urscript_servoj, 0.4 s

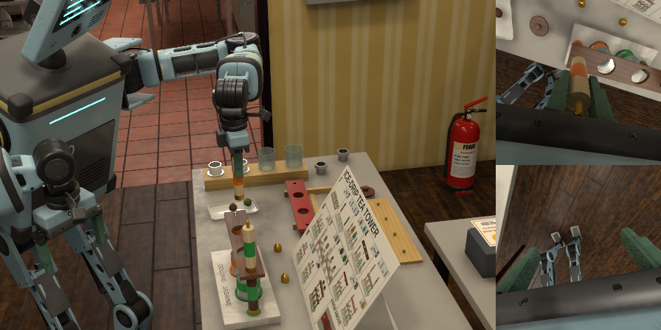R joints 116 58 -85 118 -82 98 -114, 420 -270 317, 0 0 -100, -10 -100 0, 110. L joints 117 48 -93 112 -84 90 -66, 452 215 282, 0 0 -100, 76 -64 0, 24. Torso joints 458. Base. Camera 1336 -854 1055, -55 69 -48, 80 60 -6
servoj([2.0280, 1.0194, -1.4784, 2.0642, -1.4346, 1.7051, -1.9881]) # right
rq_move(0) # right
servoj([2.0493, 0.8342, -1.6236, 1.9499, -1.4737, 1.5749, -1.1575]) # left
rq_move(199) # left
set_torso([0.458])
set_base([0.000, 0.000, 0.0000])

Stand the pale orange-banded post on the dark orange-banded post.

servoj([2.0167, 0.8217, -1.6356, 1.9742, -1.5074, 1.5471, -1.1226]) # left
rq_move(222) # left
set_base([0.000, 0.000, -0.0001])
